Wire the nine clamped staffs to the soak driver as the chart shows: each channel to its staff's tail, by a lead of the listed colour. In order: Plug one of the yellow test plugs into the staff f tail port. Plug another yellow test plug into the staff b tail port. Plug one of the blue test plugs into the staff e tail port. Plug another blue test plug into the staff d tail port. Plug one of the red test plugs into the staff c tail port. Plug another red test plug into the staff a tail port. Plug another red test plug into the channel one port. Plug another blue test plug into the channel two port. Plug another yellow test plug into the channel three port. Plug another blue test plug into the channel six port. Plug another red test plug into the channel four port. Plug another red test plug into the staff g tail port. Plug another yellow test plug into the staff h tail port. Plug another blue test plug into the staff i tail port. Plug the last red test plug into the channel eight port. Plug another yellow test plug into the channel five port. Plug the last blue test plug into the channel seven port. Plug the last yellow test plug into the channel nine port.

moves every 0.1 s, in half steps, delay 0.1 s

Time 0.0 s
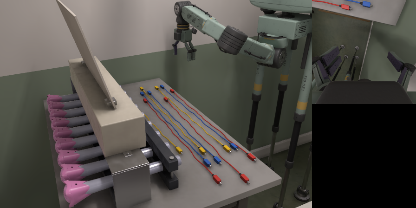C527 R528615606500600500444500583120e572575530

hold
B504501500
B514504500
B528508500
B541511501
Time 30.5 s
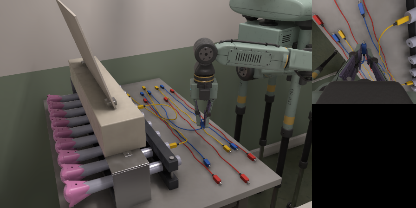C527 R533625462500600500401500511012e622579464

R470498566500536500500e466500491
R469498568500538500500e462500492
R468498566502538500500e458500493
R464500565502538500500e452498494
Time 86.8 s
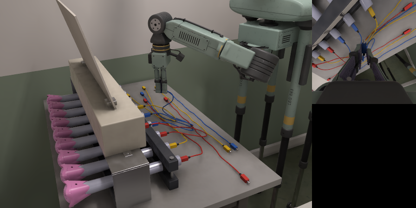C527 R502609493499600500518500598012e584578463

R503476394498466498500e520488501
R488476394498464500500e501488504
R478476394498464500500e489486508
R472480395498464500500e473486511
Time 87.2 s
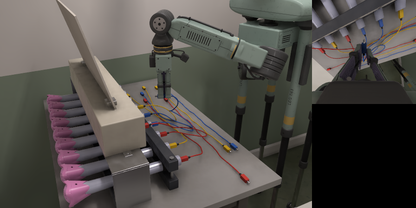C527 R502604471500600501493499600012e585576464

R467484398498466500500e464488514
R457496404496466501500
R449508415496468501500
R451518437496476501500
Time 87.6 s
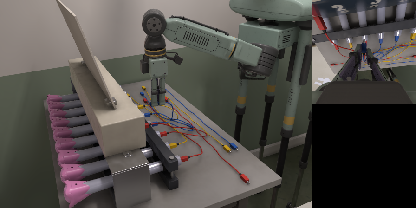C527 R495602450500600501468499595012e574575467

R459522462496486501500
R475514484
R489506496
hold
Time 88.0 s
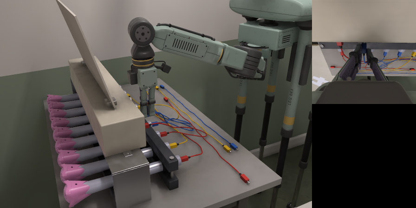C527 R488605443500600499459501591012e568577469

hold
hold
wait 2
R498498500
hold
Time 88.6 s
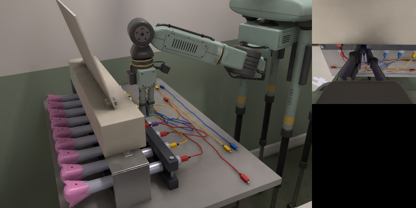C527 R488605443500600499460501591012e568577469

hold
hold
R498500498502498500500
R493500497502496500500
R489502498
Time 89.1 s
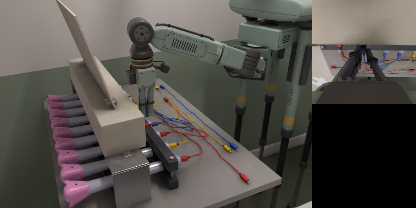C527 R487605442500600500459500591012e566577469

R489500496500498500500
R489500496
R489500496
R487500496
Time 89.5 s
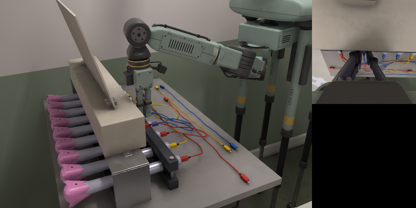C527 R485605442500600501458500591012e563577471

R485500494
R485500492
R480500491
R480500491
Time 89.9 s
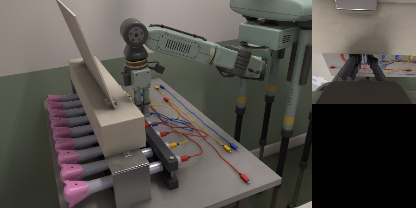C527 R484605441501600501458500591012e560577473

R480500491
R498502500498500502500
hold
hold
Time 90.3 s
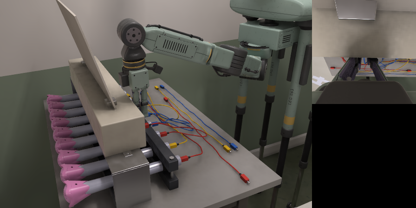C527 R483605441501600501458500591012e560577472

R500500500
hold
hold
R500500502499500504500
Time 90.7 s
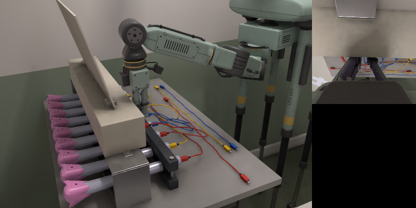C527 R483605441501600501458500591012e560577472

R503500504
hold
hold
R500500500500500500500
hold
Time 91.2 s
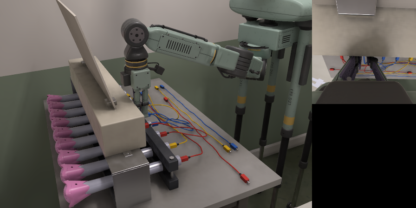C527 R483605441499600500457500590012e562577471

hold
hold
R500500502500500500511
hold
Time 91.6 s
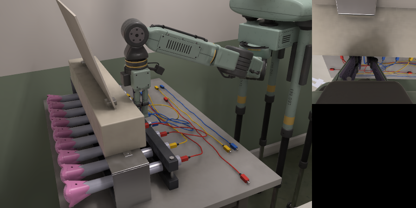C527 R483605441499600500457500590013e562577471

hold
hold
R502498500
R511480504502500498500
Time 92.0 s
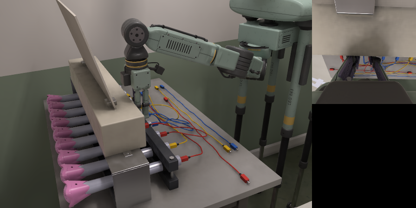C527 R483605441499600500457500590023e562577471

R520458513502502498500
R517454544498512498500
R507468578496524499500
R493490603495532497500e514490498
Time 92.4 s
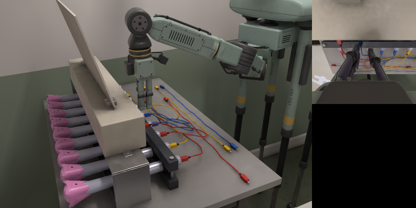C527 R486597450500600498465501594023e566574471

R484506610495534497500e504492501
R478516613493536497500e492500503
R478520611494534499500e487504504
R476526613496536499500e479506508
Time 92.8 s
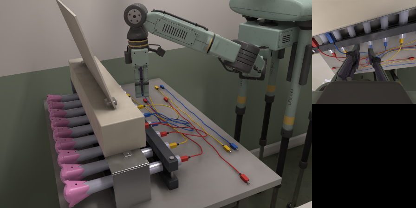C527 R483600473501600493490507599023e565573471

R478528611496536499500e473506511
R478528609496536499500e468508514
R478528611496536501500e464508516
R478528609496534501500e461504521
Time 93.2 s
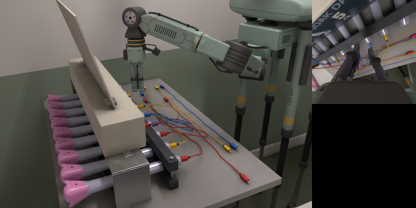C527 R478605496499599489516511598023e559575474

R478528609494534501500
R478528609494534503500
R478530611494536503500
R477528607496534503500e451504537
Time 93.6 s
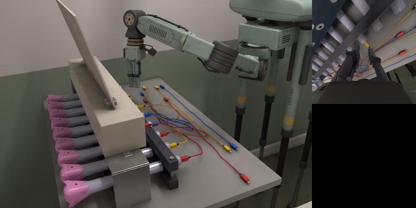C527 R474612520494599485540516590023e549576480

R477528607496534503500e452502540
R480528609494536503500e449506545
R478528611494536503500e447508549
R477528607497534505500e450506553
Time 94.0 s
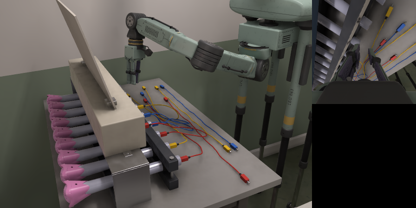C527 R469618542488598483561521577023e538577490

R478530609497534505500e450512555
R478544599497534505500e456518550
R478556585497530505500
R482562552499520504500
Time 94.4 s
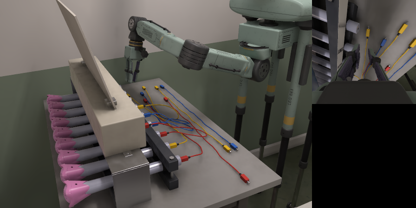C527 R464626563482597483577525559023e528580501

R489556518
R493536497
R497514494
hold
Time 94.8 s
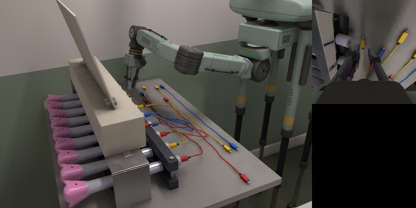C527 R463635565480597484578525557023e526585502

hold
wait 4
R502500500
hold
hold
